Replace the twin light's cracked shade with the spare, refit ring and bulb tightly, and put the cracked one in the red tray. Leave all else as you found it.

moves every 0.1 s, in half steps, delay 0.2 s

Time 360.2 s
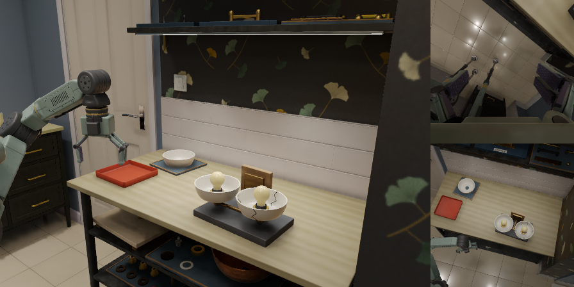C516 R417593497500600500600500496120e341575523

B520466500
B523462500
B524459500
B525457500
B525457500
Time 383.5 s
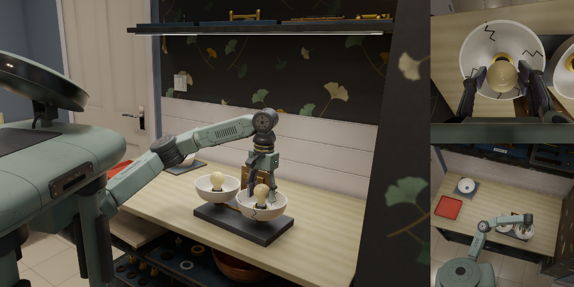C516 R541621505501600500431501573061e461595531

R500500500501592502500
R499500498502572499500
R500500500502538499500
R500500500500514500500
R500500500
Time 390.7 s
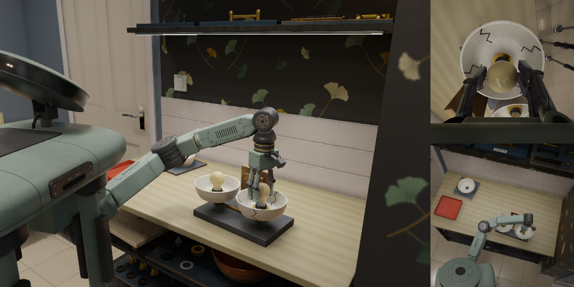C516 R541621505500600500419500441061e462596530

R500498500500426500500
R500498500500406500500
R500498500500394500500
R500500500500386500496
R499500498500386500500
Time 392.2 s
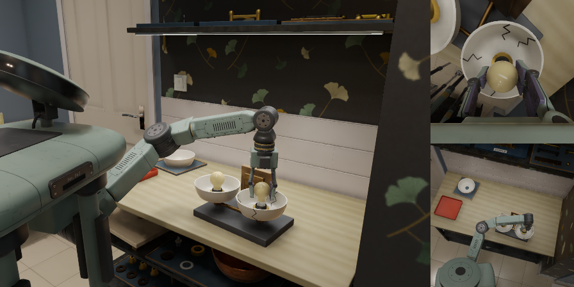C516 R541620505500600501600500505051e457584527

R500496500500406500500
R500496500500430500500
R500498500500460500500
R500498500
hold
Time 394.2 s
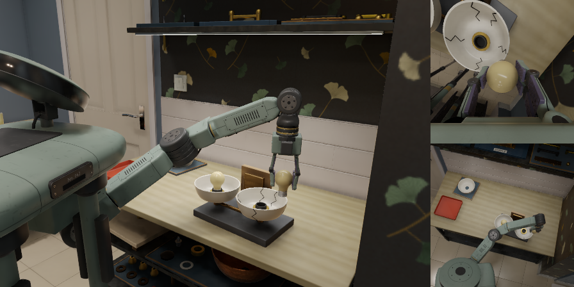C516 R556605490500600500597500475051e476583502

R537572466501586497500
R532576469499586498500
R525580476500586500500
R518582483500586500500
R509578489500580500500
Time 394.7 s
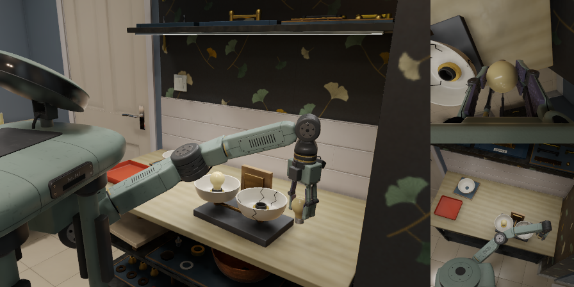C516 R566621480500600500557500418051e484592495

R504568495499568498500
R502550499499550498500
R500534500500534500500
R500516500500518500500
hold
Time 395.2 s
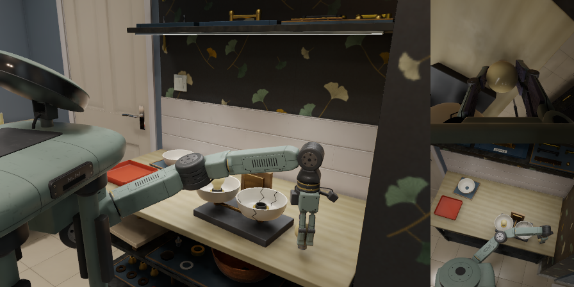C516 R570640476500600500492500400051e485601501

hold
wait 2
R502504499
R503508501
R501510502
R500508500
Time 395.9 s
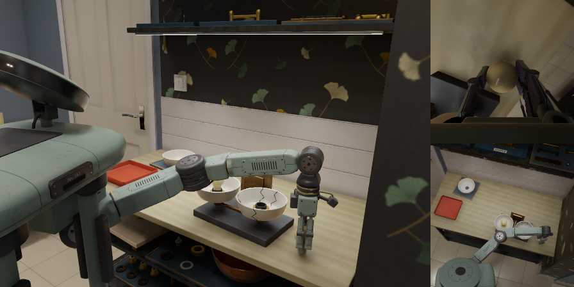C516 R570644476501600500481500402051e485603502

R500508500
R500508500
R500500500
hold
hold
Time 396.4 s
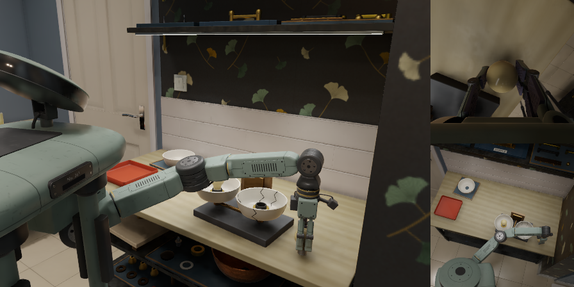C516 R570645476501600500481500402051e485603502

hold
hold
hold
R500500500500500500523
hold
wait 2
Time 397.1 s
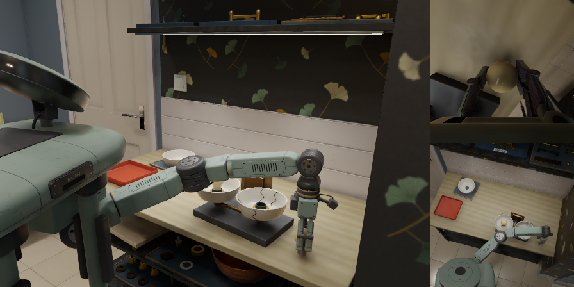C516 R570645476500600500481500402056e485603502

hold
hold
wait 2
R500484500500516500500
R500466500500534500500
R500442500500556500500
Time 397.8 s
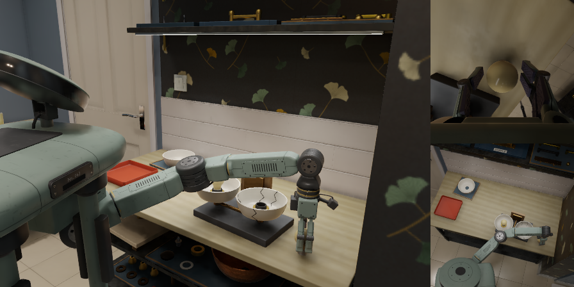C516 R570645476500600500481500402074e485603502

R498426501500574500500
R494418506500584500500
R487420513500588500500
R474424527500590500500
R464434536503588501500
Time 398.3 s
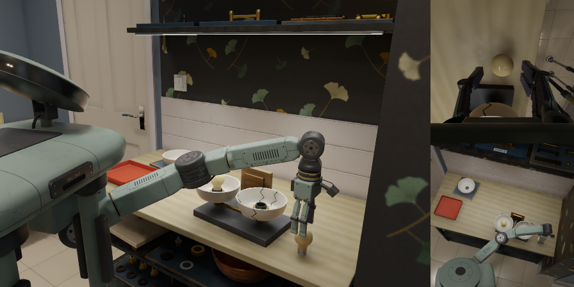C516 R570630477500600499434500425074e486597496

R454444547503588501500
R447456550500590500500
R442466558498590501500
R439476560501590502500
R439490560501588502500
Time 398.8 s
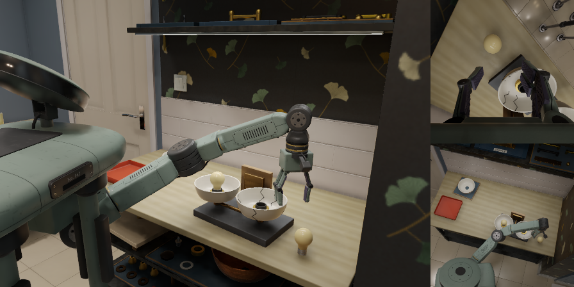C516 R561615485500600500401500487074e479589503

R440502559499588503500
R446518555499584503500
R458532542498572501500
R475534524498554501500
R488528511501536502500e487512520
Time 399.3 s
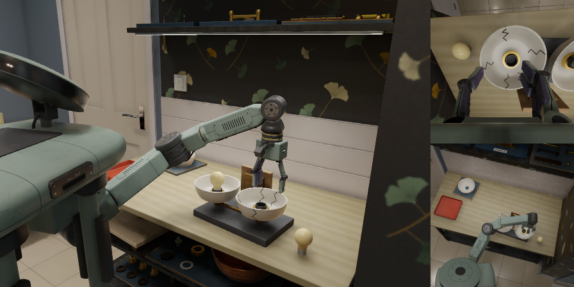C516 R544612502500600500426500567074e466590523

R497514502501518502500e494500506
Re497496499
hold
hold
R502510499500512500490
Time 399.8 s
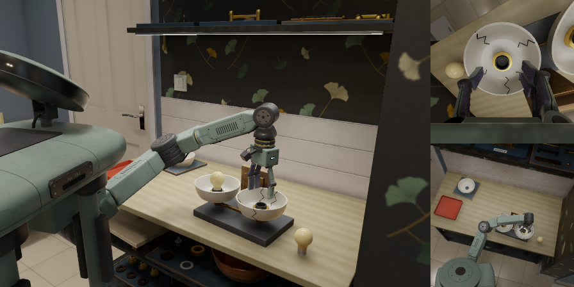C516 R541617505500600500449500586074e462593529

R502522499500530500500
R500534500500548500500
R500538500500558500500e493516514
R500538500500556500500e489506512
R500536500500550500500e491506511
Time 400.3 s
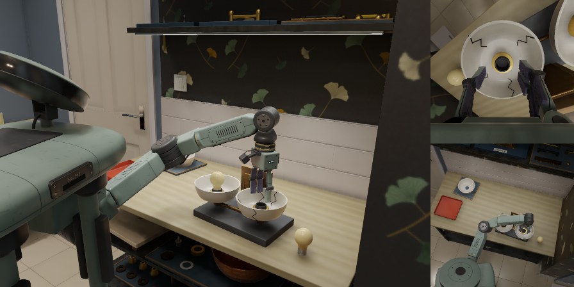C516 R541621505500600500466500594064e462595530

R500530500500544500500
R500528500500542500500
R500520500500532500500
R500514500500522500500
R500506500500510500500
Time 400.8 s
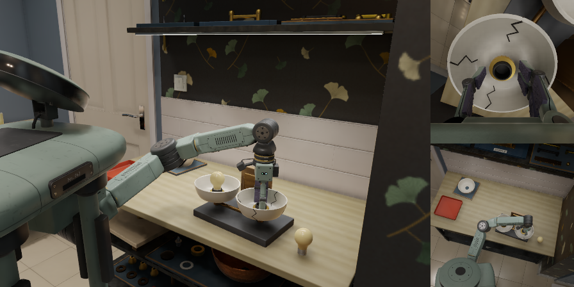C516 R541630505500600500510500599064e461598533

hold
R500500500
hold
R500500500500500500484
hold
R498500501
hold
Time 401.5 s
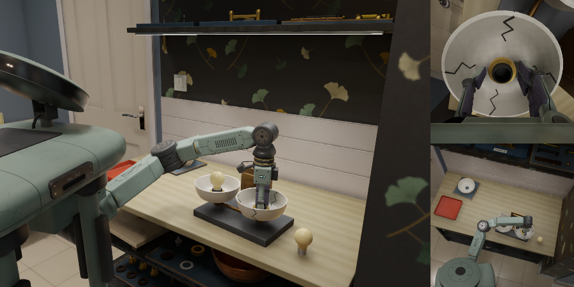C516 R541632505500600500520500598064e461600533

hold
hold
R499500503500500500494
hold
hold
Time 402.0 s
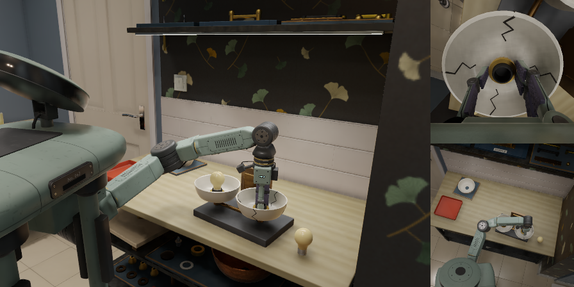C516 R541632505500600500520500598053e460600534

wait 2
R499500503500488500500
R499500503500474500500
R499500503500450500500
R499500503500426500500
R499500503500406500500
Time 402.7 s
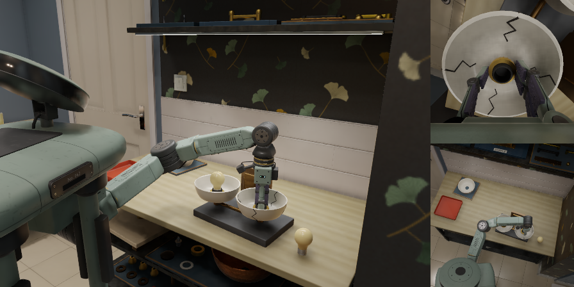C516 R541632505500600500512500599052e460600534

R499500503500394500500
R498500501500386500500
R498500501500386500500
R498500501500386500500
R498500501500386500500
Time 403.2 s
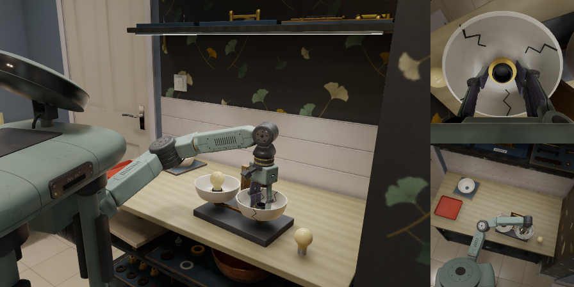C516 R541632505500600500436500577052e459596533

R498500501500388500500
R498500501500386500500
R500500500500384500500
R500500500500386500500
R500500500500384500500e493494500
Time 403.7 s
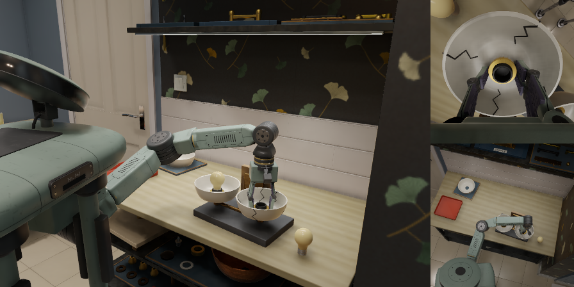C516 R541632505500600500401500486052e457591532

R500500500500388500500
R500500500500388500500e497496499
R500500500502386499500e501504502
R500500500502388499500
R500500500502388499500e503502501
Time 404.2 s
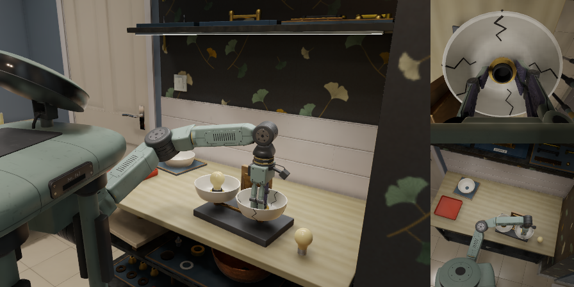C516 R541632505500600500459499409052e456588531

R502500499500386500500e501502502
R502500499500386500500
R502500499500386500500e502500499
R501500502502386499500
R501500502500388500500e501496497
